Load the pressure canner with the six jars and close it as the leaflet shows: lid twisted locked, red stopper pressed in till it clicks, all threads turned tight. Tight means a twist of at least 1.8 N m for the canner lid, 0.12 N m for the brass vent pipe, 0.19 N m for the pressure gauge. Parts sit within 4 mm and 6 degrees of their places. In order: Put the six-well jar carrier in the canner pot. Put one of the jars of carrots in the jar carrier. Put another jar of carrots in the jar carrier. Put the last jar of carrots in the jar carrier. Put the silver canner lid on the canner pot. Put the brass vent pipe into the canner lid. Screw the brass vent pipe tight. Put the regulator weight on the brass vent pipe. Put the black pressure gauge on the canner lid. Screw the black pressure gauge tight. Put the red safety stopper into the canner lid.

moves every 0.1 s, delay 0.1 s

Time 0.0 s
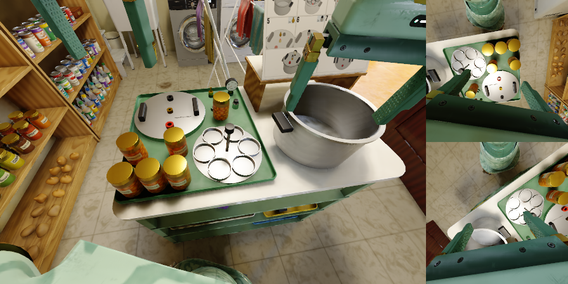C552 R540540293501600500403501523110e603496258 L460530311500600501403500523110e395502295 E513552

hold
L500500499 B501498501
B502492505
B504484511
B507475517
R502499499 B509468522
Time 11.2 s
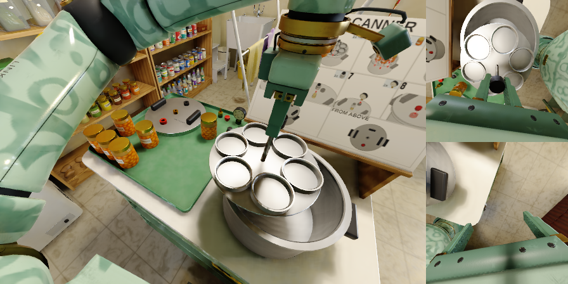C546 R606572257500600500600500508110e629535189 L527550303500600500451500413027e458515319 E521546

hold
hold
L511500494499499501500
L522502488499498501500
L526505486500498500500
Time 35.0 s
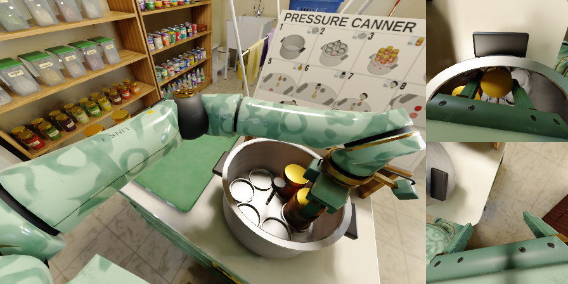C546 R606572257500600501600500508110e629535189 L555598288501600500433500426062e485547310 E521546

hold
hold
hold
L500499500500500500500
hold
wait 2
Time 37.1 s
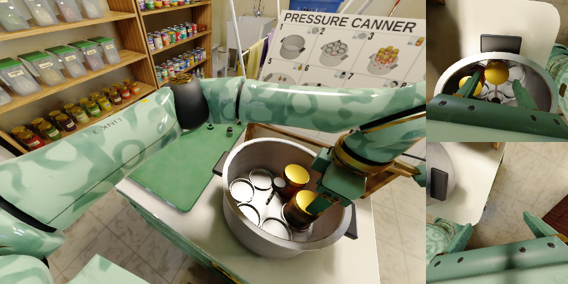C546 R606572257500600501600500508110e629535190 L555581288501600500442501419070e485536310 E521546

L472469510500471500500e480490513
L459486515500471500500e468504520
L452500518500473501500
L448506519500473501500
L447507519500473501500
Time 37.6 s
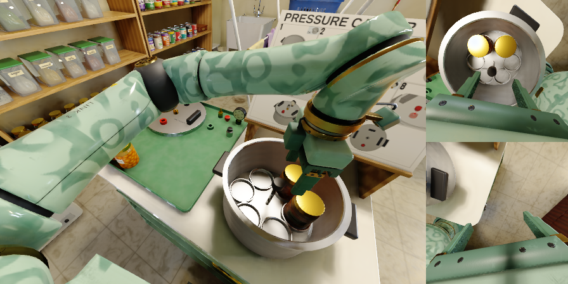C546 R606572257500600501600500508110e629535189 L534574296502600501490501401070e467537320 E521546

L447507519500473501500
L447508519499473501500
L447508519499473501500
L447507519499474501500
L447507518500474501500
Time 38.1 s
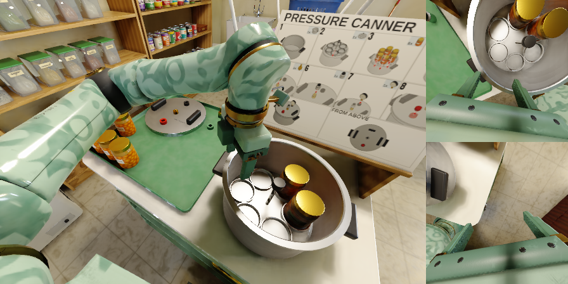C546 R606572257500600501600500508110e629535189 L507578307502600501538500408070e439543325 E521546

L446507518500473502500
L448508518499473502500
L447507519499473501500
L447507519500474501500
L448507518500474501500
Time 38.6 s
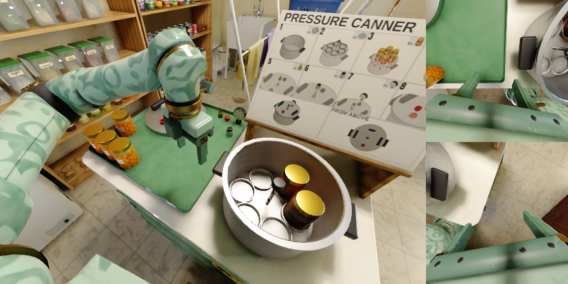C546 R606572257500600501600500508110e629535189 L479581317501600500578500437070e409547319 E521546

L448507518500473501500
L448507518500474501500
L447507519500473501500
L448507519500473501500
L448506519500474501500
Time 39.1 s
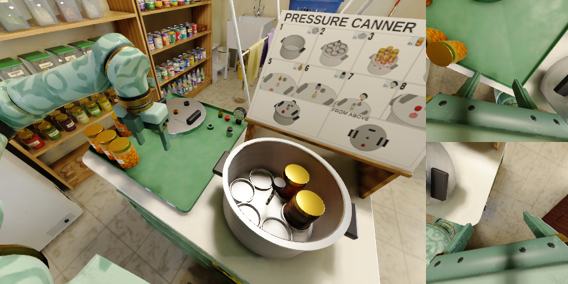C546 R606572257500600501600500508110e629535189 L451585328500600500598500482070e385547303 E521546

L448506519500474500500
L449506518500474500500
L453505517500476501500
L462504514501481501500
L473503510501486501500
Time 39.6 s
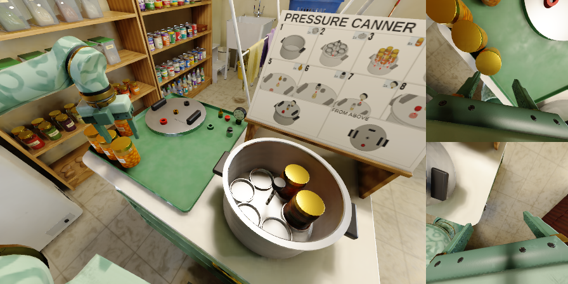C546 R606572257500600501600500508110e629535189 L426588337501600500597500526070e373543288 E521546

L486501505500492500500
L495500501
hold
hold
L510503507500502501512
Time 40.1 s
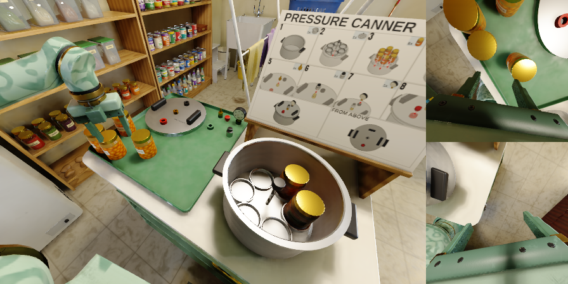C546 R606572257500600501600500508110e629535189 L422588339501600500594500533070e372543287 E521546

L520505515500504501500
L525507519500505500500
L525508519501505500500
L520512515501504500500
L514518511
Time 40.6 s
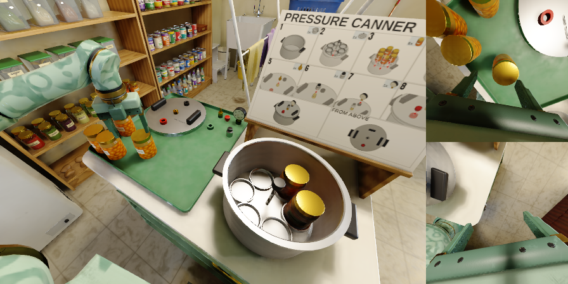C546 R606572257500600501600500508110e629535190 L434593347500600500597500525082e381549299 E521546

L507521506501501500500
L502520502
L500512499
L500503499500500500500
hold
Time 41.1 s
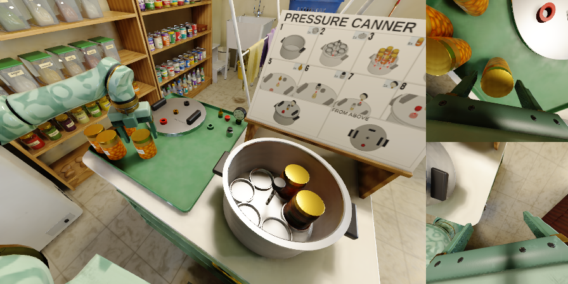C546 R606572257500600501600500508110e629535189 L436601349500600500597500524082e382552300 E521546

hold
L500500500500500500460
L500500499500500500460
L500500499500500500460
L500500499500500500490
L500498500500500500490
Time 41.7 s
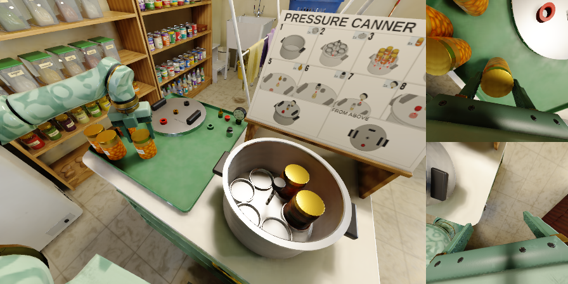C546 R606572257500600501600500508110e629535189 L436600349500600500597500524063e382552300 E521546

L500487499500500500490
L500472499
L500460499
L500453499
L502448499
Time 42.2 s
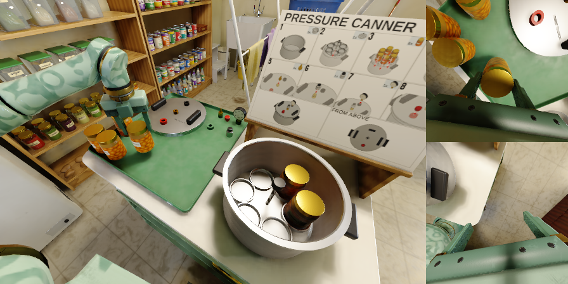C546 R606572257500600500600500508110e629535189 L436586348499600500597501524063e383547301 E521546

L507448498e506477508
L519454494500500499500e512474512
L532461490e516473514
L542476488500501500500e523478518
L549487486e527487520
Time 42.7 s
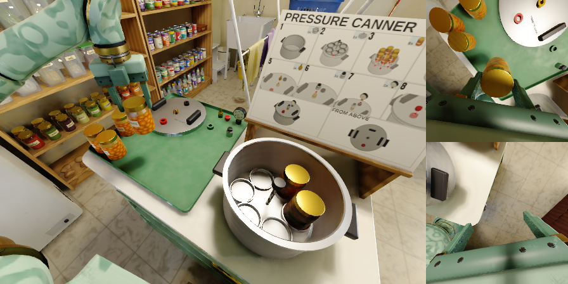C546 R606572257500600500600500508110e629535190 L448565345500600500597500524063e390534308 E521546

L551494485
L551495484
L552495484
L551495485e539493518
L551496485e539492515
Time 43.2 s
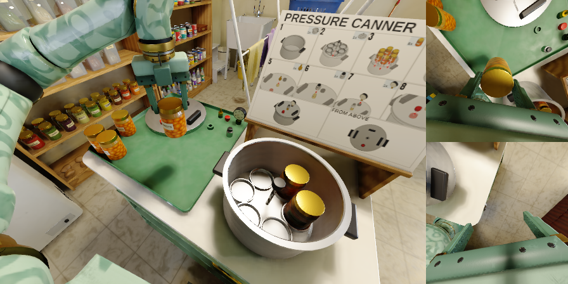C546 R606572257500600500600500508110e629535189 L475563337499600500597501524063e409532319 E521546

L552495484e544495514
L552495484
L551496485
L552496485
L551495485500501499500
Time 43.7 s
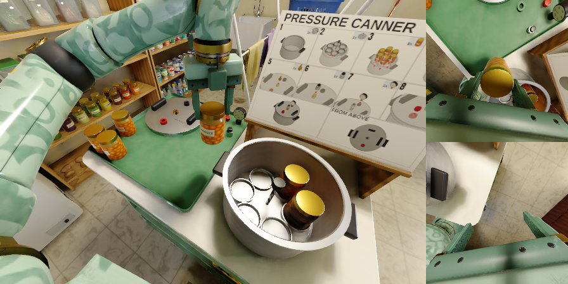C546 R606572257500600500600500508110e629535189 L503561329499600500597501524063e434529324 E521546

L551495484e548491498
L552495484
L551495485
L548496486
L539497488
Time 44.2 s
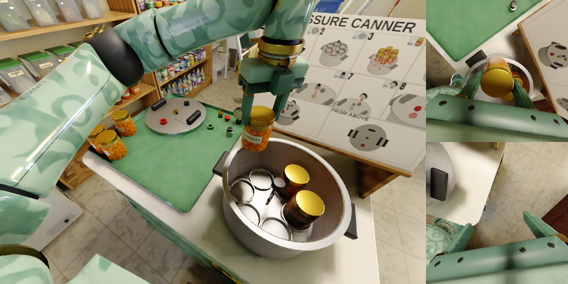C546 R606572257500600500600500508110e629535190 L530559321499600500597501523063e460525321 E521546

L528497491
L515497496
L505498499
hold
hold
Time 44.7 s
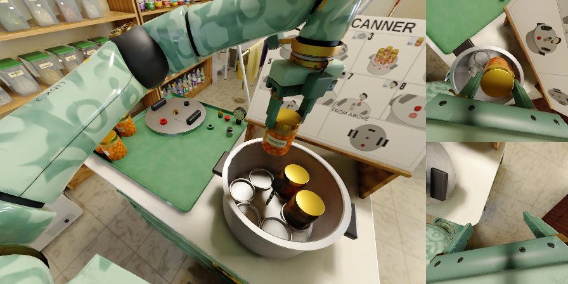C546 R606572257500600500600500508110e629535189 L538559318500600500597500523063e468524318 E521546

L500513499
L499529499
L499541499
L499545499501500500500
L499546499
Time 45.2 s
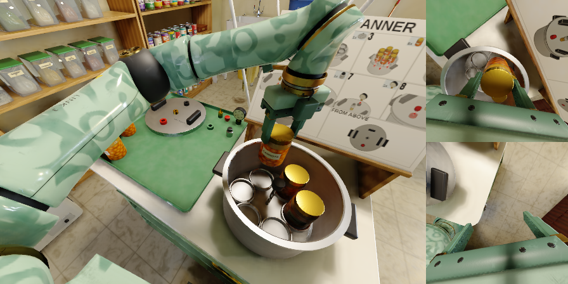C546 R606572257500600500600500508110e629535189 L538575318501600501597499523063e466536320 E521546

L499545499
L499539499e498530500
L499529500
L499519499
L499514499
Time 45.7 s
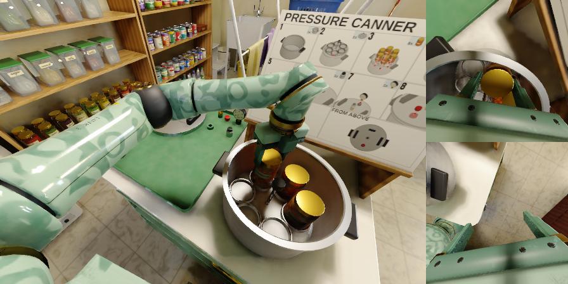C546 R606572257500600500600500508110e629535189 L537595318501600501597499523063e465549320 E521546

L499513499
L500512499
L500506500
hold
hold
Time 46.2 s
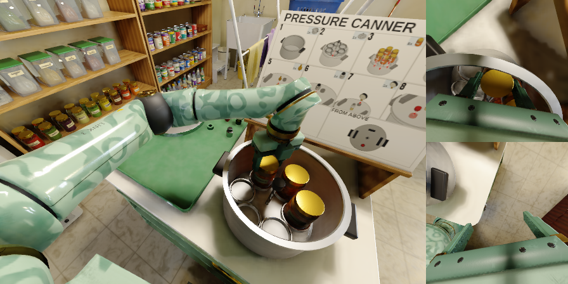C546 R606572257500600501600500508110e629535190 L537599318500600501597500523063e465552320 E521546

L500501500500500500500
hold
hold
L500498500
hold
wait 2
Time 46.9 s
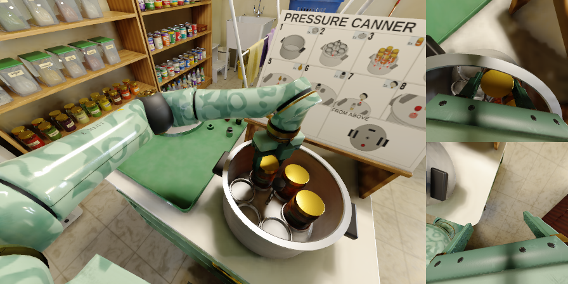C546 R606572257500600500600500508110e629535189 L537599318500600501597500523063e465552320 E521546

L500500500500500500510
L500500500500500500507
L499499499
L499488499
L499475499
